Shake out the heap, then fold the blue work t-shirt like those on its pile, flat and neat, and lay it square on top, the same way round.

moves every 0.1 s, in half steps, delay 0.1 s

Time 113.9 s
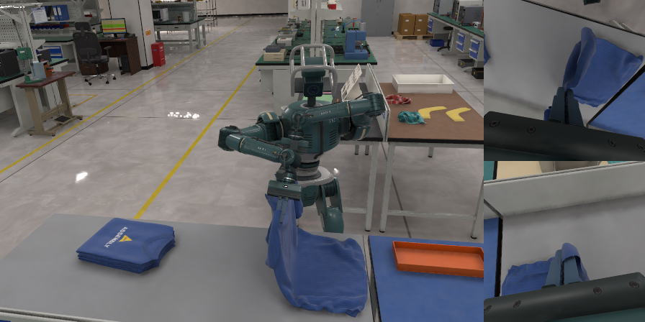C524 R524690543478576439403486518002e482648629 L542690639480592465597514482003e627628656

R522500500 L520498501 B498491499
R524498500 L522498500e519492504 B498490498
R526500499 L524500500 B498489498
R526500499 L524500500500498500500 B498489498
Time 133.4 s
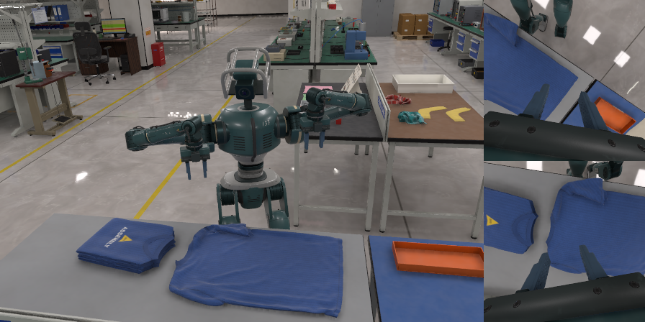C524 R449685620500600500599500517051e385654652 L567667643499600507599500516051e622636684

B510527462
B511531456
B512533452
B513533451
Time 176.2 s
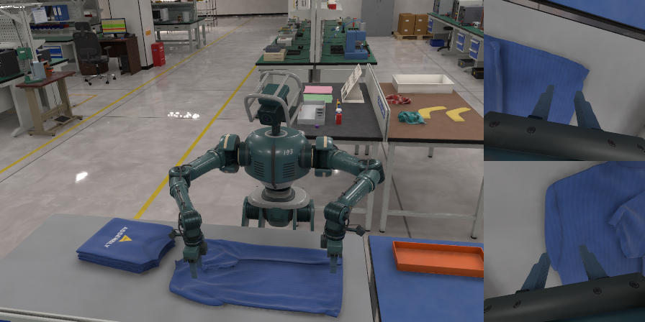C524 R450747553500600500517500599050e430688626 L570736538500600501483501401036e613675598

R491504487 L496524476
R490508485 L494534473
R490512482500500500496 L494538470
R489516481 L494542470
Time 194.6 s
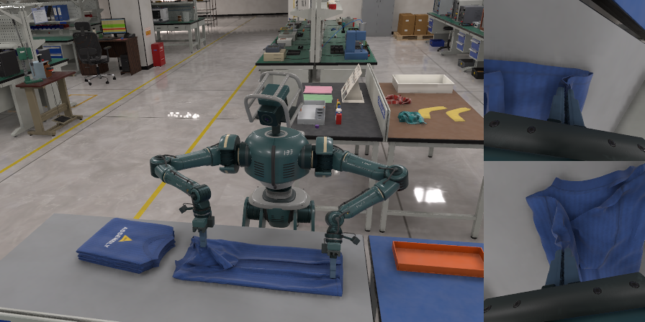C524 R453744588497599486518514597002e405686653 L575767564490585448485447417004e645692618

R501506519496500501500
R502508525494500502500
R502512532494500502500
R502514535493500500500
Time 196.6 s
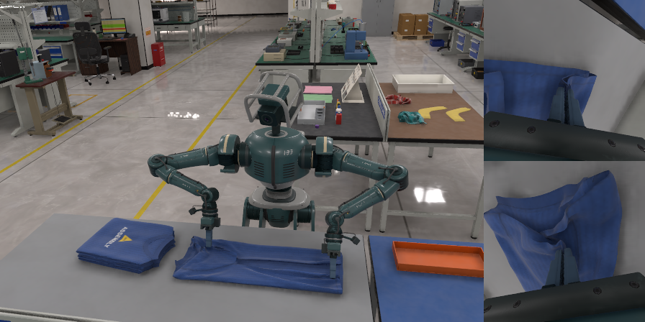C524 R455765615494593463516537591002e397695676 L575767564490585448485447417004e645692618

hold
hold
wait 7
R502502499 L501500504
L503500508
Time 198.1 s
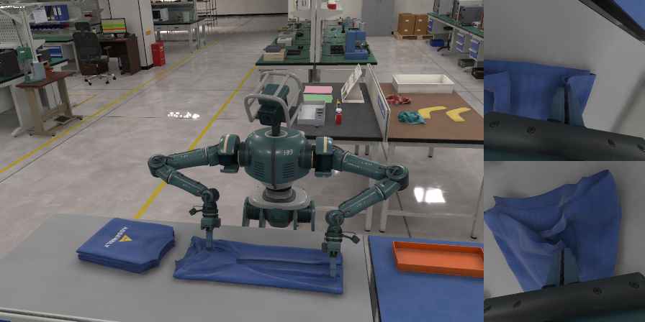C524 R455765615494593463516537591002e398696676 L576767565491585448485447416004e645692619

hold
hold
L500500500
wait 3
R500500500500500500527 L500500500498500501526
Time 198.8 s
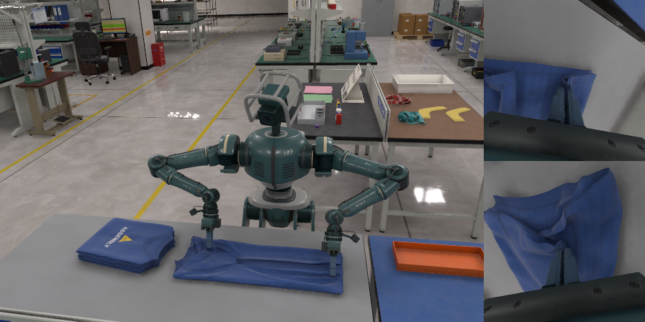C524 R455766615493593463516538591002e398696676 L576767567491585448485447416004e646692620

hold
L500500500500500500500
hold
hold
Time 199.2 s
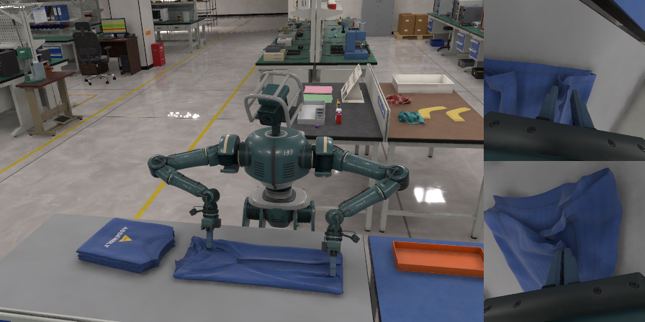C524 R455766615493593463516538591004e398696676 L576767567491585448485447417027e646692620

hold
hold
hold
hold
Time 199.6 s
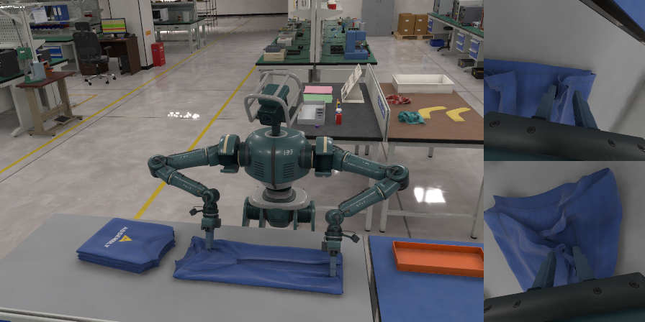C524 R455766615493593463516538591029e398696676 L576767567491585448485447417030e646692620

hold
R501492504503500498500 L502490506504500499500
R502480511508502497500 L503480512508500497500
R502466518512500497500 L503468519512500497500
R503456519517498496500 L505458525518500498500
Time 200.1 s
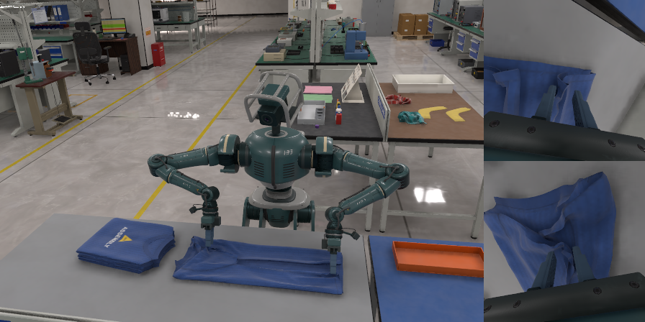C524 R455763617494594467517534592029e397695676 L576764568492587451485450415030e646691620

R503452515516492499500e499476498 L503448527519492499500
R502454503513484501500e500476493 L501444526518484502500
R499458491508476504500 L496446522517478503500
R497460481504472507500 L493450519513474505500
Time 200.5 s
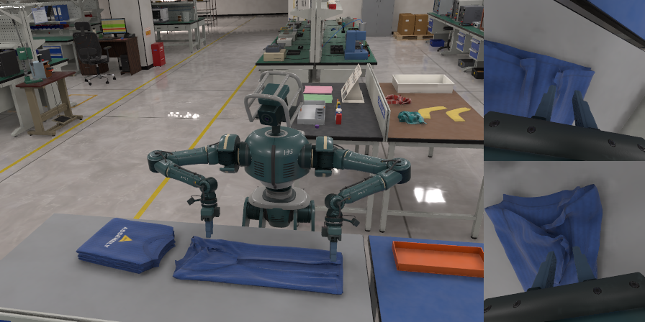C524 R456752619497597476509524597029e397691677 L577752574494593463492462408030e648686622

R497462473504472507500 L487452516513472505500
R495466467503472505500 L481452515513472505500
R493470464502472506500 L478454515512472507500
R492472462502472506500 L478458517512472507500
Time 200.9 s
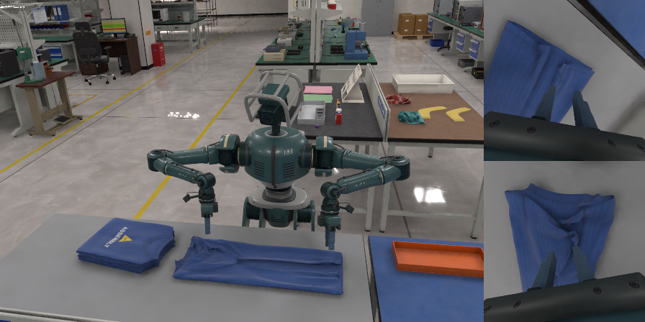C524 R455744612497598478487521597029e398688673 L573742578497596471514472405030e645682620

R492474460502472506500 L478460517513472505500
R492478460502472506500 L475460517513472505500e479474483
R493480461502472506500 L473462518512472507500e481474486
R493482464502472506503 L475464520512472507503e482478488
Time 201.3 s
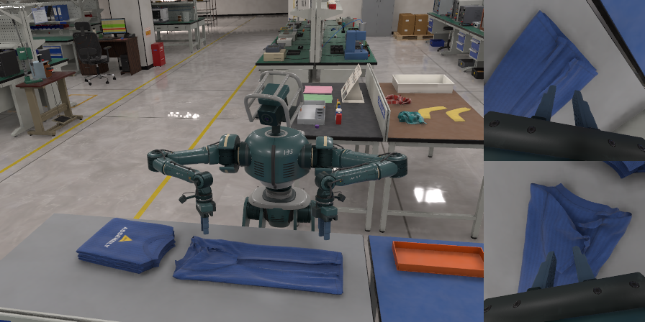C524 R453739604497598479465518592029e399686668 L568733581498598480535482408030e641677616

R494486466500472507500 L476466521508472504500
R492488467498472508500 L476468521507472503500
R491486465496472508500e505488487 L474468522506470501500
R491486465496470508500 L471466522506470501500
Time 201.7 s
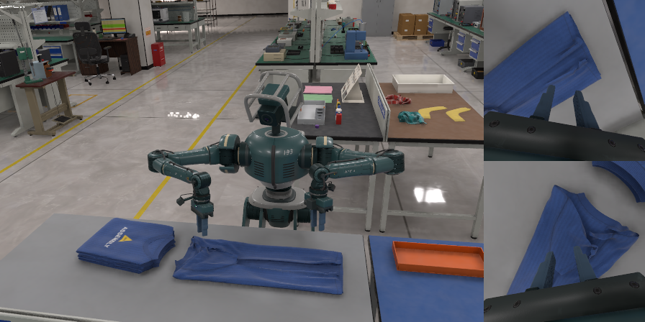C524 R451736596495598478445516582032e401684663 L563725586498599485555489417033e637672613

R492488467497470509500 L468468524506470501500
R491488465497472509500 L467470527507470503503
R492488462497472509503 L467470527507470503500
R492490462497470509504 L465472526506470501500
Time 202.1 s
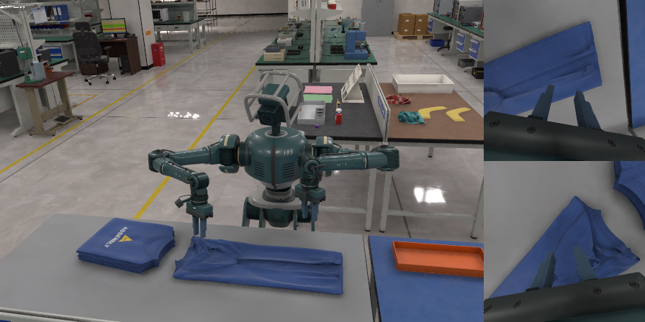C524 R449733588494597475427513568032e403683659 L556718592500599490573493432036e630667610

R490492463497470509500 L463472527504470502500
R488492465497472507500 L461474528504470502500
R490492463497472507500 L460474530507470503500e462468494
R492494462497470509500 L458476531507470503503
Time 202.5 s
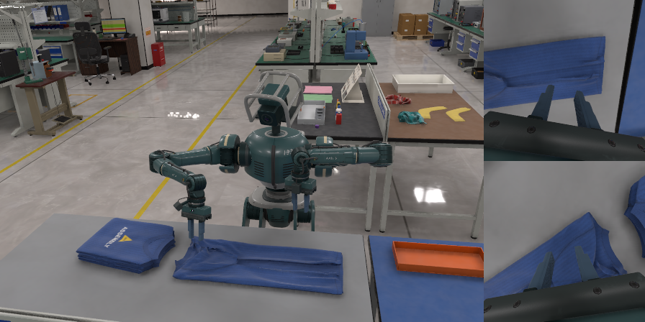C524 R447731580494596472413509549036e404682656 L547712598501600493587496450036e622661607

R490494463497470509500 L456478532506470501500
R490496463496472508503e507494488 L456478532506470501500
R490498468496476508500 L461482528504474502500
R493498471497478507500 L466486525504478502500
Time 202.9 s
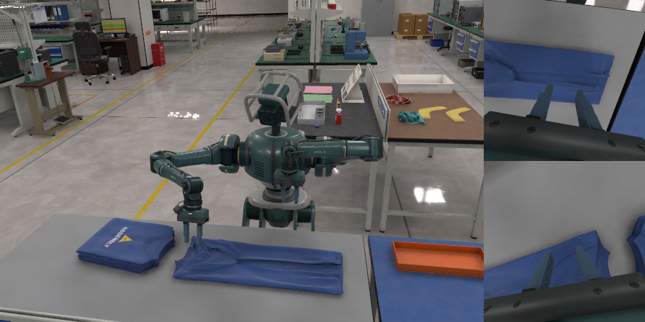C524 R445730572494595468404504529039e406681653 L538707604501600498596498471039e613655606

R494498477499484506500 L475490520504482502500
R497498485499490503500 L482494512503488501500
R498498494498494501500 L490496507
R499500498
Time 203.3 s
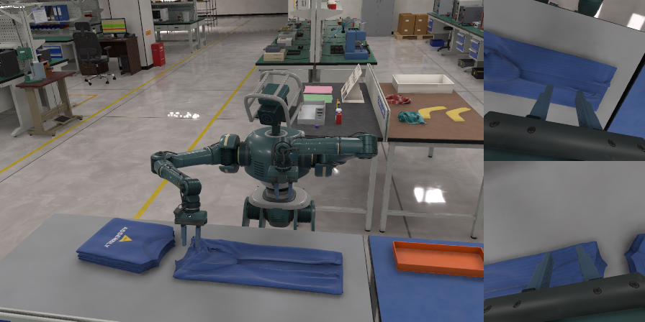C524 R444730568494594467402500518039e407681650 L533705608501600500598499482039e607651605

hold
hold
hold
B499497500
B497491500
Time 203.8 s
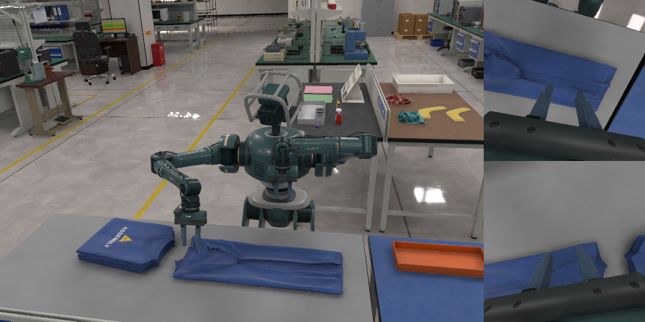C524 R444730568494594466402500518039e407681651 L533705608500600500598500482039e607651605

B495485500
B493480500
B492475500
B491471500
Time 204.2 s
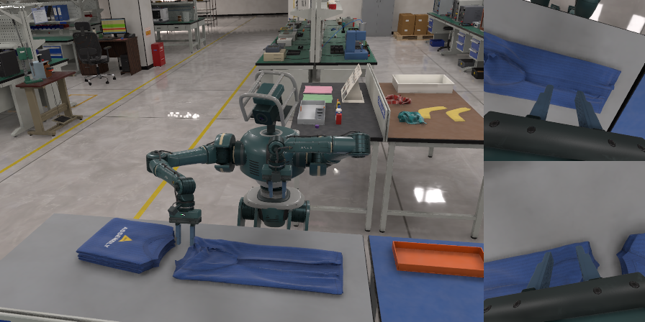C524 R438730572494594467402500518039e402681654 L526705612500600500598500482039e602651608

B490468499
B489466499
B489465500
B489465500
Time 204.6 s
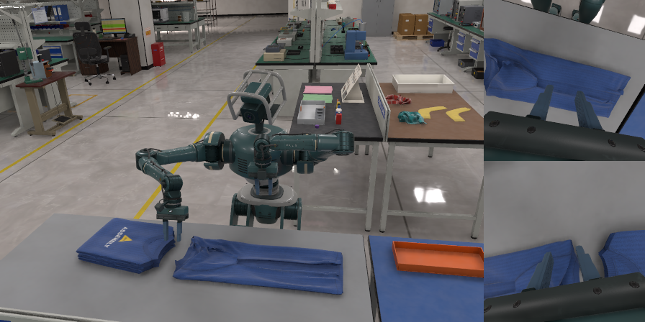C524 R424730579494594466402500518039e389681660 L513705619500600500598500482039e589651615

B489467500
B490470500
B491473499
B493477499
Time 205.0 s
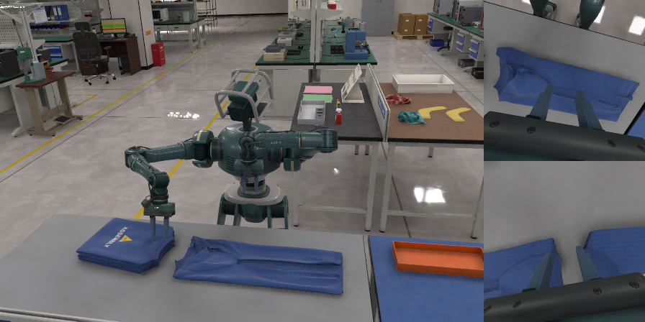C524 R411730586494594466402500518039e375681668 L499705626501600500598499482039e575651622

B495482500
B496488500
B498494500
hold
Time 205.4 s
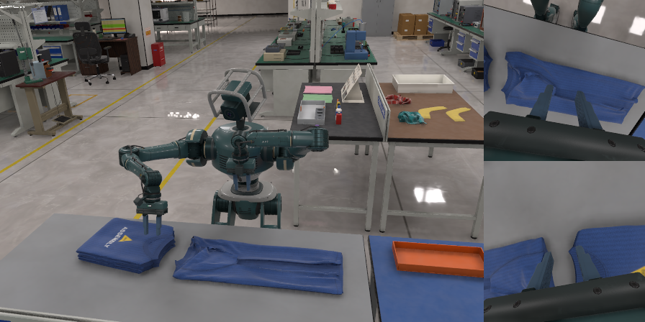C524 R404730589494594466402501518039e368681672 L492705629501600500598499482039e567651626

hold
hold
hold
L498500501
R502500499 L493504500
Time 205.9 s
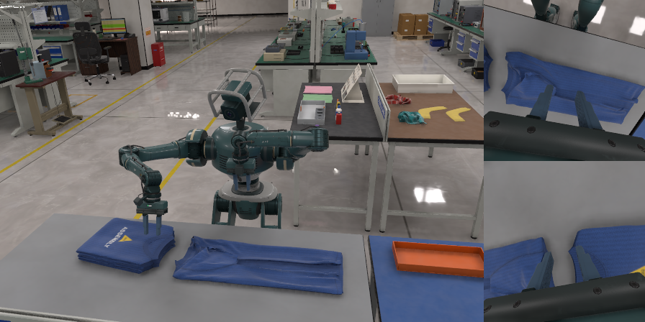C524 R404730589494594466402500518039e367681672 L493705629500600500598500482039e567651626

R506500498502500499500 L484508501500500500503
R509502496504500499500 L472514505
R512504497506500498500 L462518504
R517504496506500498500 L455524504
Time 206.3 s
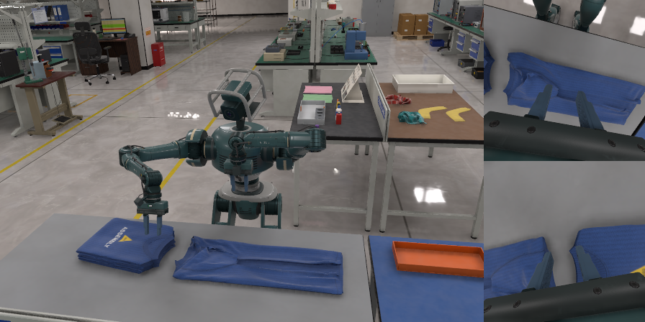C524 R405730589494595468402500518039e368681671 L489707630500600500598500482042e563651625

R516506494507500500500 L448528506
R517508493509500499500 L447532507
R518510495509500499500 L446534505
R518512495508500497500 L447534504
